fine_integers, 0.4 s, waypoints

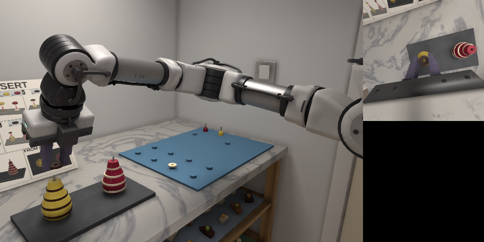R 700 376 136, 43 3 -90, 5 -100 0, 24. Base. Camera 174 530 352, 70 -67 -25, -69 -72 2
69986,37550,13559,-30477,-789,-6902,2391,0,0,0

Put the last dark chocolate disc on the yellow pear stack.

69834,38201,13343,-30430,-814,-6910,2195,-3,3,0
